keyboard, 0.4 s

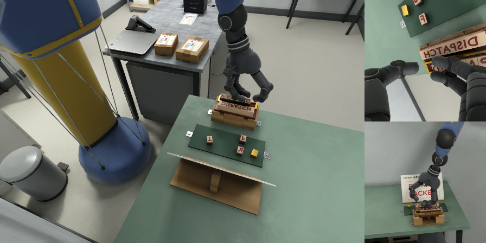R 207 475 487, 32 91 -25, -63 40 67, 21, tips 0 -23 159, 15 21 161, -15 21 160. Base. Camera 589, -4 76 64, 100 5 0

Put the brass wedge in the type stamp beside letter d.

> s33 i11 e32 l12
